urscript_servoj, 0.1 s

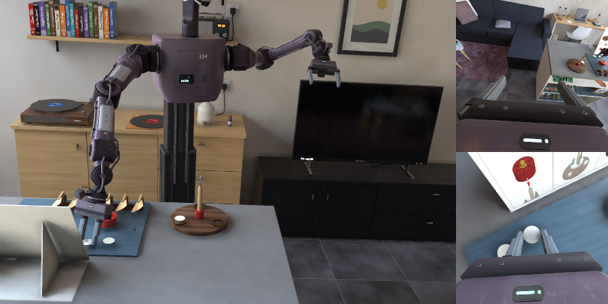R joints 71 35 -102 31 -46 -5 -50, 664 -494 31, 32 -27 -91, -63 -78 0, 37. L joints 104 139 -72 109 -76 41 -122, 274 551 420, 79 -30 -53, -32 -95 5, 110. Torso joints 893. Base. Camera 2029 -567 855, -87 34 -36, 34 94 5
servoj([1.2411, 0.6143, -1.7715, 0.5352, -0.7951, -0.0907, -0.8811]) # right
rq_move(168) # right
servoj([1.8181, 2.4246, -1.2556, 1.8956, -1.3213, 0.7157, -2.1355]) # left
rq_move(0) # left
set_torso([0.893])
set_base([0.000, 0.000, 0.0000])

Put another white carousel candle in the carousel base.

rq_move(181) # right
set_base([0.000, 0.000, 0.0001])
